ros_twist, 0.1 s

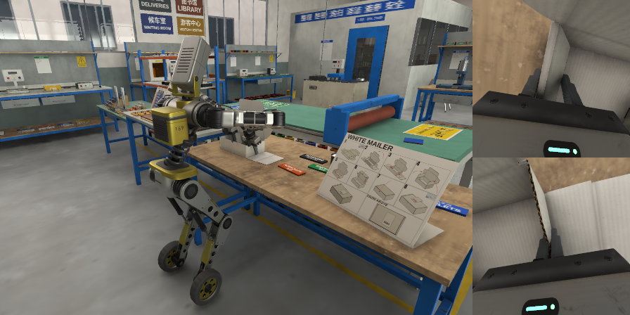R 450 -115 18, 39 -2 -92, -6 -100 0, 3. L 471 118 35, 30 -2 -95, -4 -100 1, 41. Base. Camera -742 -1173 576, 65 67 -35, 72 -70 -1

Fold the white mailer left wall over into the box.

right_twist: {linear: {x: 0.000, y: 0.000, z: 0.000}, angular: {x: 0.00, y: 0.00, z: 0.00}}
right_gripper: {position: 0.000}
left_twist: {linear: {x: 0.001, y: 0.012, z: -0.027}, angular: {x: 0.01, y: -0.07, z: 0.00}}
left_gripper: {position: 0.041}
cmd_vel: {linear: {x: 0.000, y: 0.000}, angular: {z: 0.00}}
